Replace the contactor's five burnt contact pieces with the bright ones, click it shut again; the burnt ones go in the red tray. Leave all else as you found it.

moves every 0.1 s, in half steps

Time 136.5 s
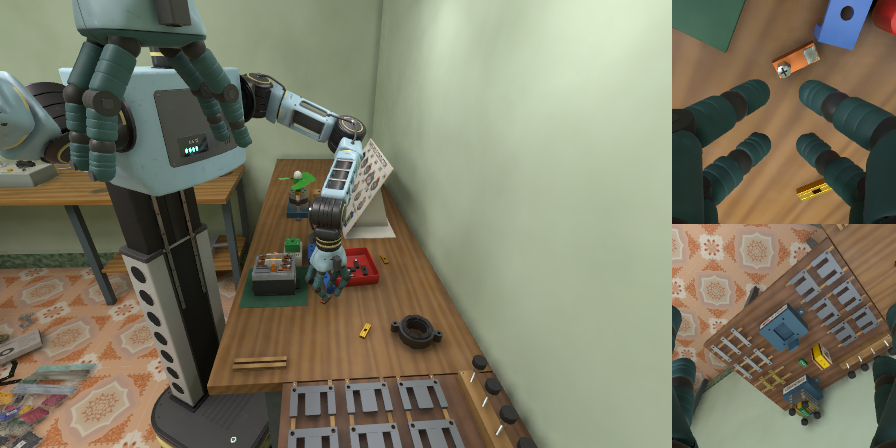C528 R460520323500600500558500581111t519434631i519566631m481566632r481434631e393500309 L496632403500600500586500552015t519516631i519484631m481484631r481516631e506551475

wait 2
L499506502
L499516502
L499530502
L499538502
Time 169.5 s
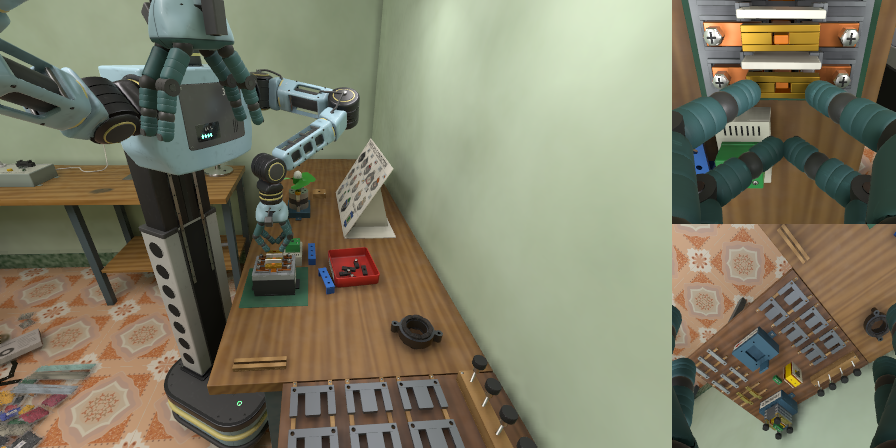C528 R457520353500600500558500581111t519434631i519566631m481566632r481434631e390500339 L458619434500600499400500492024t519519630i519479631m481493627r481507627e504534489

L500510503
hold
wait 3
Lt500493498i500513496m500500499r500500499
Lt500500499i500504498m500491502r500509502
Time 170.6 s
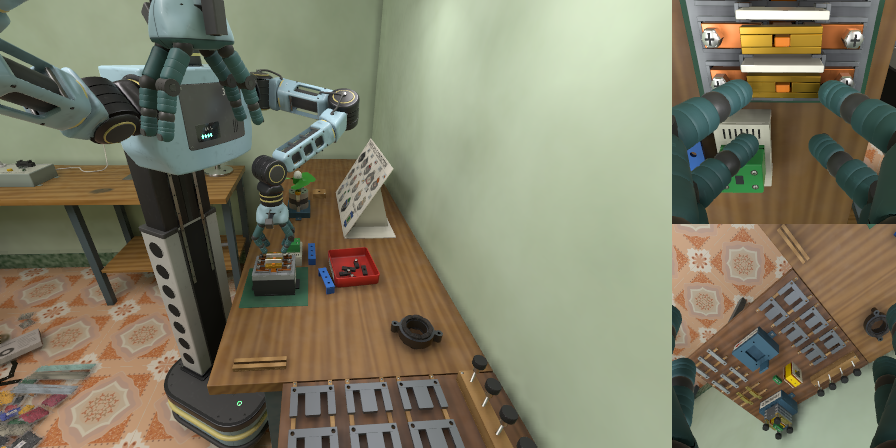C528 R457520353500600500558500581111t519434631i519566631m481566632r481434631e390500339 L458620434500600499400500492039t519528631i519473631m481474631r481526631e504535488

hold
hold
hold
L498494503
L498488503
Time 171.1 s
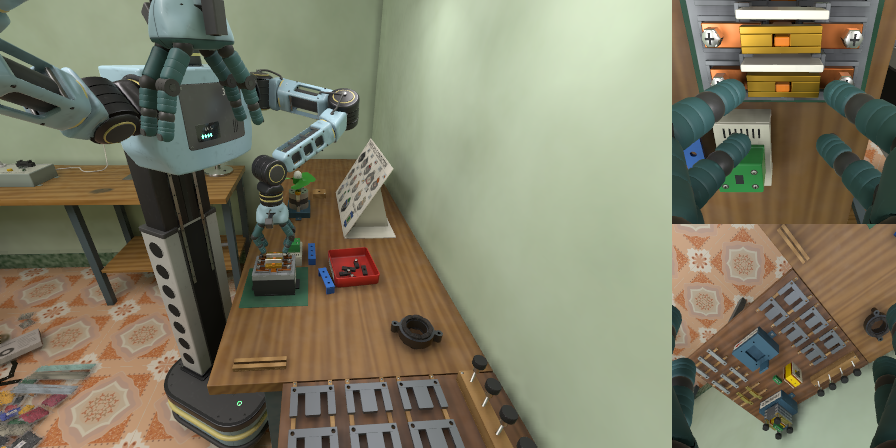C528 R457520353500600500558500581111t519434631i519566631m481566632r481434631e390500339 L458620434500600499400500492043t519530631i519470631m481471631r481529631e504535488

L499482502
L506480509500496500500
L516480522500490500500
L534488541500472500500
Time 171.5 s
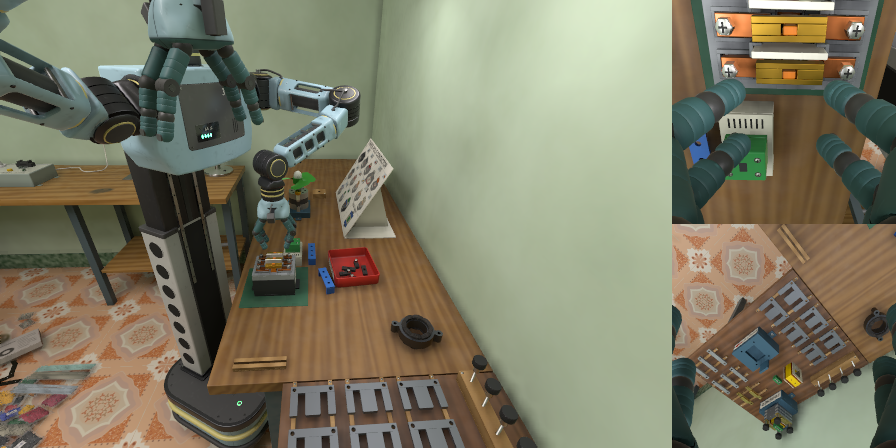C528 R457520353500600500558500581111t519434631i519566631m481566632r481434631e390500339 L459616435500600499400500491043t519530631i519470631m481471631r481529631e504533490

L554498561500448500500
L572512574500424500500
L584522579500406500500
L586528565502396501500
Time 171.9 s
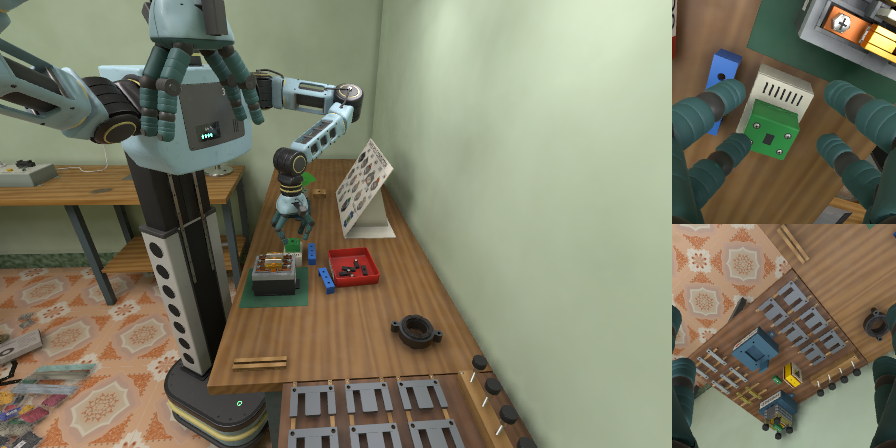C528 R457520353500600500558500581111t519434631i519566631m481566632r481434631e390500339 L471618447500600498415499448043t519530631i519470631m481471631r481529631e507533506

L583532543503392500500e499512574
L574534508503390500500
L566534472501390498500
L553534437501390498500
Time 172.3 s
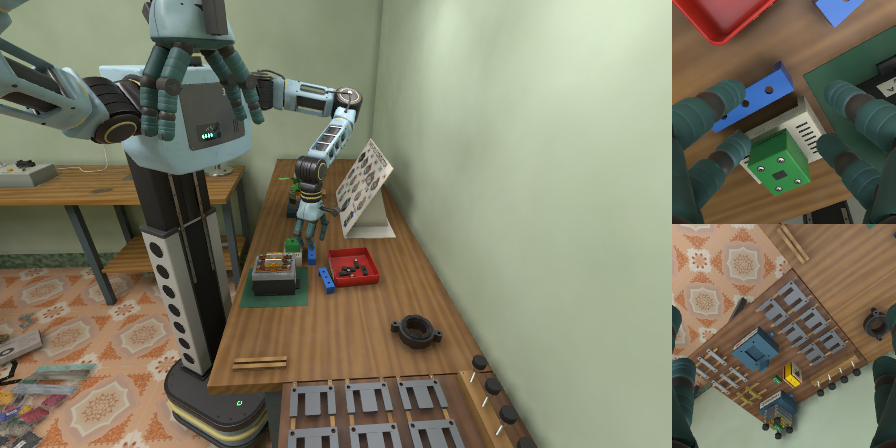C528 R457520354500600500558500581111t519434631i519566631m481566632r481434631e390500339 L483623450500600500455500411043t519530631i519470631m481471631r481529631e507536515

L540532407500392500500
L529530392498398499500
L519530389498410499500
L511528406498432499500
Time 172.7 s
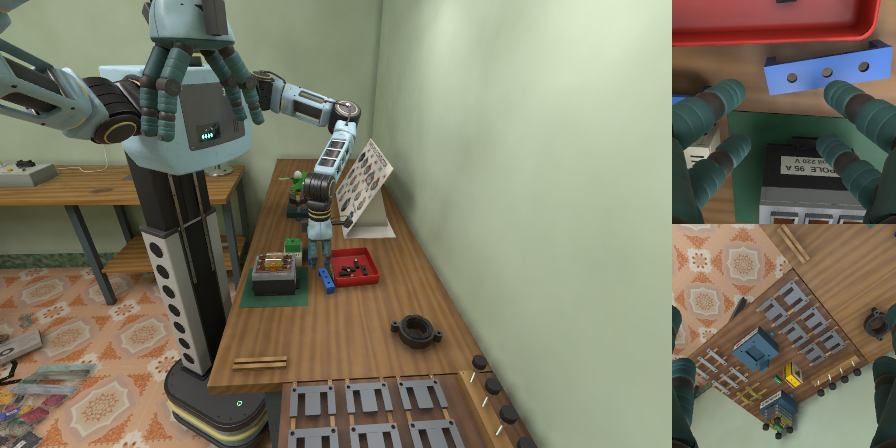C528 R457520353500600500558500581111t519434631i519566631m481566632r481434631e390500339 L490630431500600501520501402043t519530631i519470631m481471631r481529631e505544502

L504526432498458499500
L500520460498480499500
hold
hold
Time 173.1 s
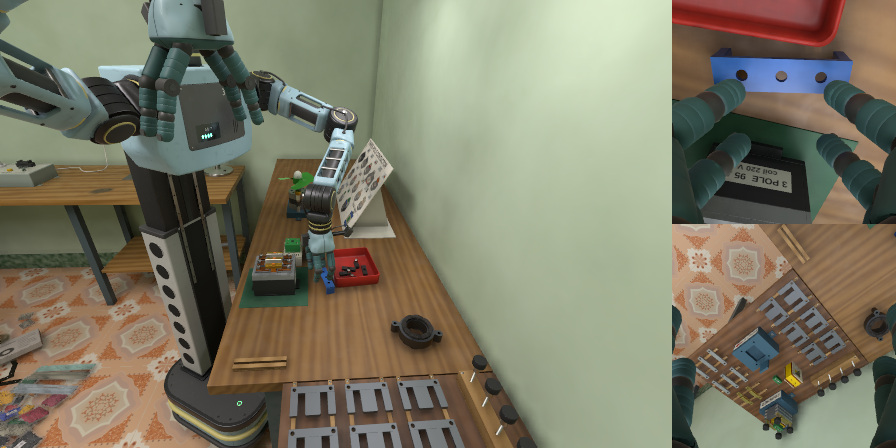C528 R457520353500600500558500581111t519434631i519566631m481566632r481434631e390500339 L490633424500600501533501405043t519530631i519470631m481471631r481529631e502548494

hold
L499500502498500499500
hold
hold
Lt500506500i500494500m500493500r500507500
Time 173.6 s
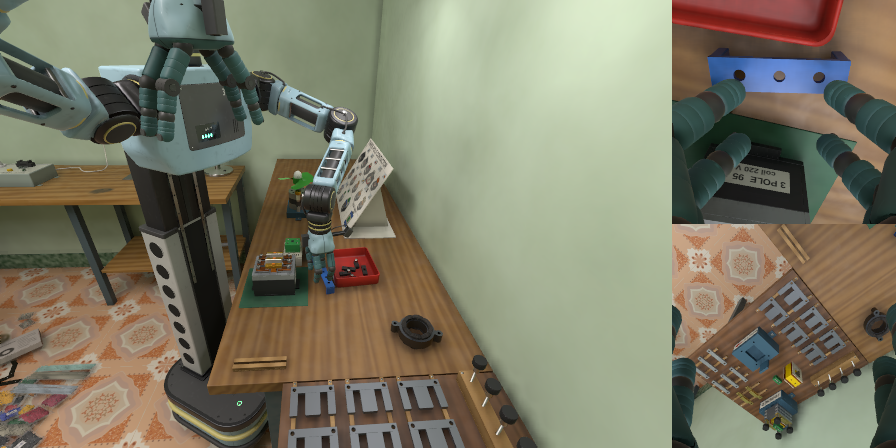C528 R457520353500600500558500581111t519434631i519566631m481566632r481434631e390500339 L490633424500600500533500406043t519530631i519470631m481471631r481529631e502548493

L499502504t500518500i500482500m500481500r500519500
L499504504t500528500i500471500m500471500r500529500
L499508504500502500500t500523500m500475500r500525500
L499508504i500484499
